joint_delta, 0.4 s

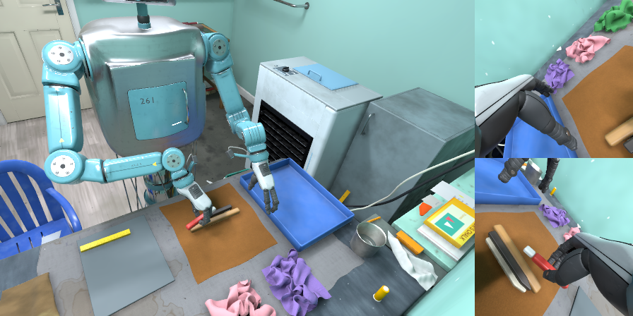R joints 48 19 -77 101 15 -75 62, 438 0 83, 0 0 -100, 96 29 0, 12, tips 16 33 124, 20 60 125, 4 60 125. L joints 21 16 -19 110 7 -85 23, 494 195 129, 0 0 -100, -100 0 0, 96, tips 15 12 123, 21 -106 124, 4 -106 125. Torso joints 387. Base. Camera 945 -253 814, -62 46 -64, 53 84 9

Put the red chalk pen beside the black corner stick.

R465371502412399387631488t500519494i500489496m500493497 B500500500
